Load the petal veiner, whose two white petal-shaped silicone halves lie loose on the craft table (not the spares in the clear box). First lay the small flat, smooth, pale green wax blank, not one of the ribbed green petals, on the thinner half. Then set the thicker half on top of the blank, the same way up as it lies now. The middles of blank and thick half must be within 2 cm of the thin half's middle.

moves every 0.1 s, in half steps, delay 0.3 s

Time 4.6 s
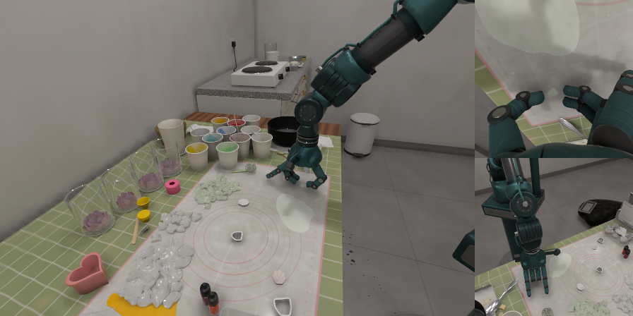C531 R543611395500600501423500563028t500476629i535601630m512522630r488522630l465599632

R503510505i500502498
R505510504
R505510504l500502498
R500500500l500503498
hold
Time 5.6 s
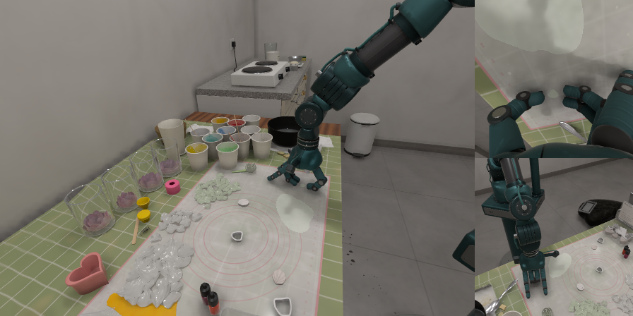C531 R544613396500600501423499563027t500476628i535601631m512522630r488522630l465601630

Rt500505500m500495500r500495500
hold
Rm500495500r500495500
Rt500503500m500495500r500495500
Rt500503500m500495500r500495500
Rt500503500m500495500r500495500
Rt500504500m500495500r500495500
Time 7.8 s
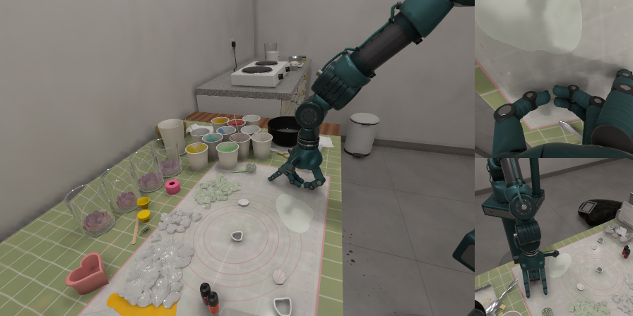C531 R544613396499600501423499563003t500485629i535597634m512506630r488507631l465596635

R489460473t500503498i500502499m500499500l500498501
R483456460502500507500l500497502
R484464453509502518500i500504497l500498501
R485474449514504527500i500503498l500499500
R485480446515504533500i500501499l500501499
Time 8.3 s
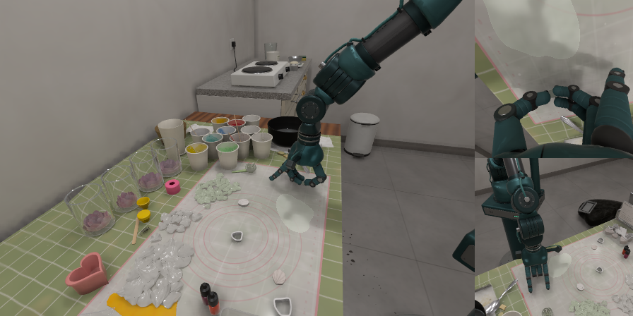C531 R543607392498600501423498563003t500485629i535591639m512506630r488507631l465590639

R483482445512502536500
R481484441511502537500i500501499
R478486433509504536500i500499500
R474488424506504536500i500498501l500501500
R469492412502504533500
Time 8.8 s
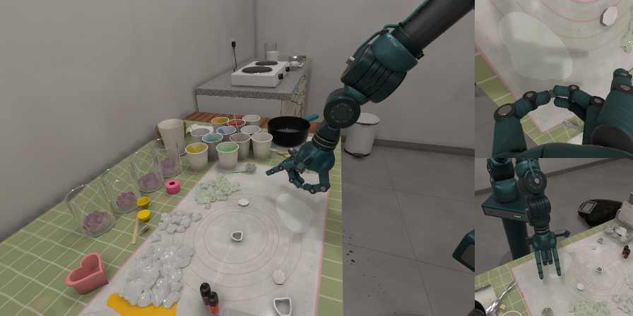C531 R538601379473595512428471564003t500485629i535594636m512506631r488507631l465589639

R465494404497504526500i500498502l500501500
R462498399493504512500
R460500397490504500500
R459504399489506485500i500500499l500501499
R461508406488506474500i500502498
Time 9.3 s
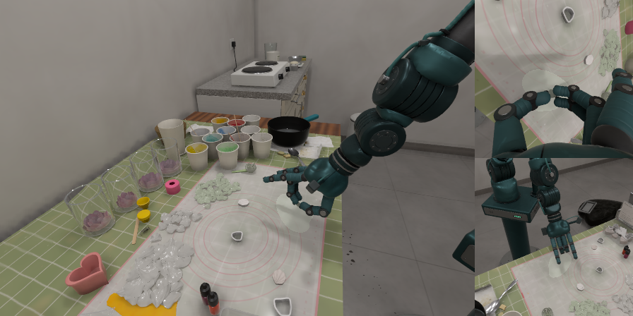C531 R530598357449584516442452566003t500485629i535592637m512506631r488507631l465591638

R463510415491504467500i500502499
R467510426494504464500i500499500l500499500
R471514437496504463500
R475516446498504467500i500499500
R480516458499502473500i500501500
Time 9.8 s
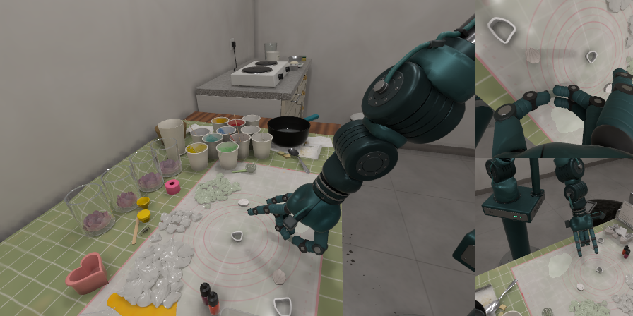C531 R520600333466594511438469572003t500485629i535594637m512506631r488507631l465592638

R486512470501502480500
R493508484500502487500
hold
Ri500501499l500501500
hold
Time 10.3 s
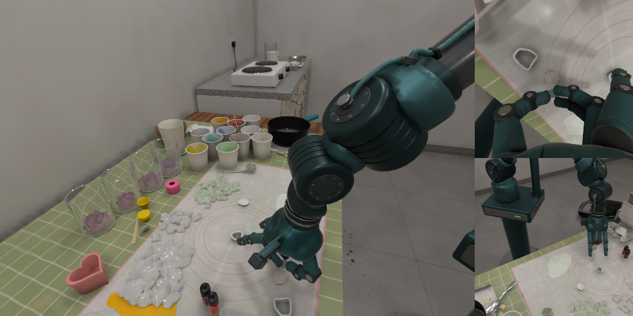C531 R515603321490599510434486574003t500485629i535592638m512506631r488507631l465590638

hold
R493514499i500499500
R486526499500498503500
R488532498
R494526498
R497518500
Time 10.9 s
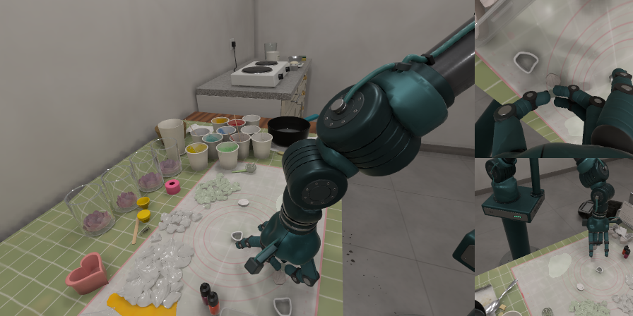C531 R514605321491599510434487574003t500485629i535592637m512506631r488507631l465591638

R499512502
R500506500
hold
R500500500
hold
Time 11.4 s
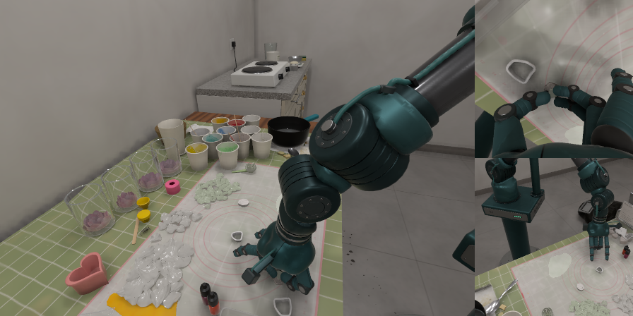C531 R513611321490599510434486574003t500485629i535591638m512506631r488507631l465591638

hold
Rt500501499m500499500r500498499
R500500500499500502500t500499500m500499500r500499500
R500500500497500503500m500501500r500501500
R500498500t500499500
R502492501t500498500m500502500r500502500
R499484504499502502500t500497500i500505497m500507500r500506500l500505497
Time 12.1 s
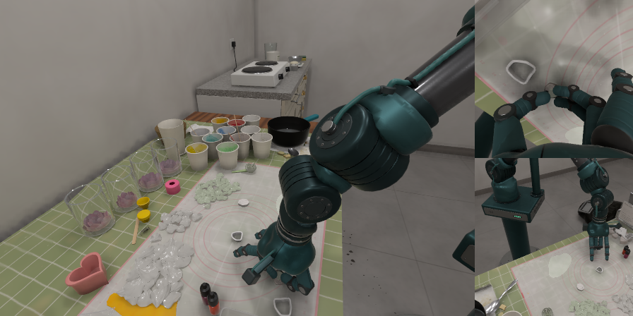C531 R513611321490599510434486574004t500485629i535591638m512506631r488507631l465591638

R497472513500504503500t500494500i500508494m500510500r500509500l500508494
R494466523499506504500t500491500i500509494m500512500r500511500l500508493
R490464541497514510500t500489500i500507495m500512500r500512500l500506494
R488468555496522517500t500488500m500512500r500512500l500505496
R485470565495526522500t500488501i500502498m500511500r500511500
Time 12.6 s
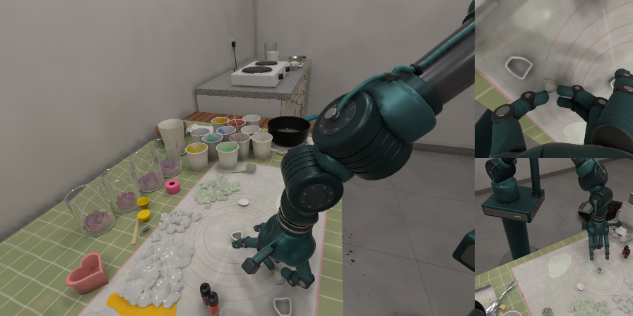C531 R513606322488599509436485575014t500481629i535596634m512514631r488514631l465596635

R482476568495528522500t500492501
R483482571495528522500i500502498
R483488571495528522500t500498501i500503497
R484492573493528521500t500500499
R481494573493528521500
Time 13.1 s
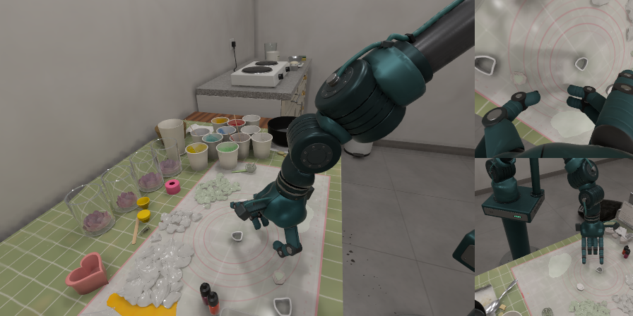C531 R509599338474596509456480587042t500469629i535600632m512529631r488529631l465603629

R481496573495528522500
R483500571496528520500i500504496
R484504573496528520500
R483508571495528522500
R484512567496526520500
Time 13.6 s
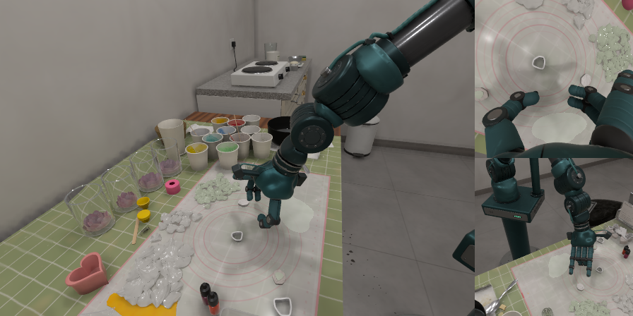C531 R504597357459590513483479596044t500468628i535600632m512530631r488530631l465602629

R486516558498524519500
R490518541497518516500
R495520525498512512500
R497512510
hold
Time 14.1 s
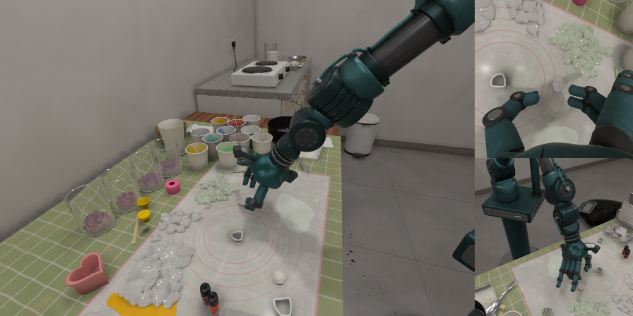C531 R500600374448583520509482598044t500468628i535600631m512530631r488530631l465602629

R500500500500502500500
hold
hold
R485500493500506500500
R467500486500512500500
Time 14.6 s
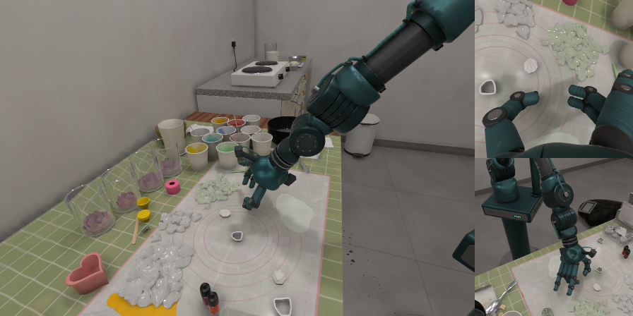C531 R499602376446581522514483597044t500468628i535600631m512530631r488530631l465602629

R449502476500520500500
R438506472502524501500
R438520472502520501500
R447532477500514500500
R467536486
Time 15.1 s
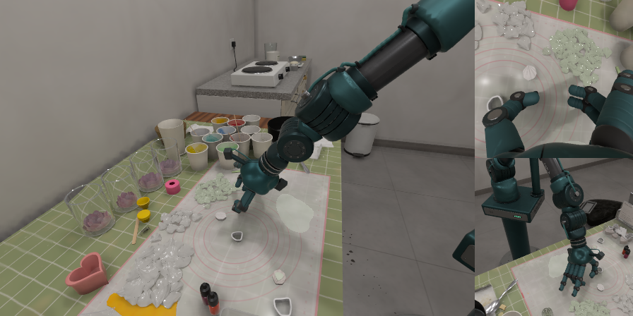C531 R491602373448581527524483596044t500468628i535600631m512530631r488530631l465602629

R487532494502502501500
R497524497
R501518498
Rt500498502
hold
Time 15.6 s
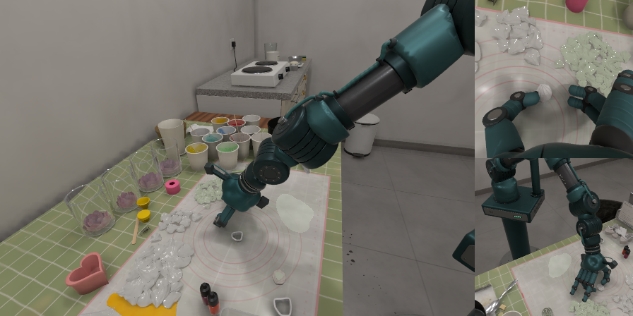C531 R482609369451581532532483593043t500469627i535600631m512530631r488530631l465602629

Rt500497504
Rt500496504
Rt500496505
R503508503t500495505
R502496501
R498488499t500495505
R491484492
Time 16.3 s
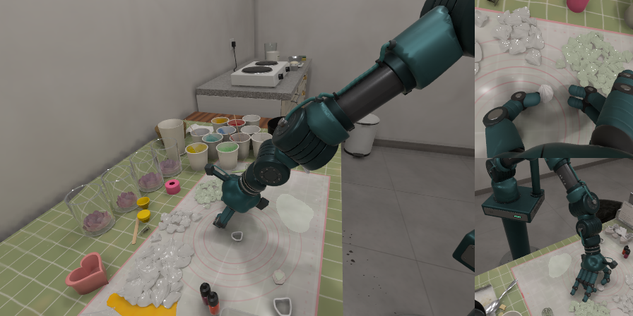C531 R482609368450581532533484593042t500470626i535600631m512530631r488530631l465602629

R485488487t500499500
R482500488t500501498
R485510490t500502498
R494518495t500502498
R498520499
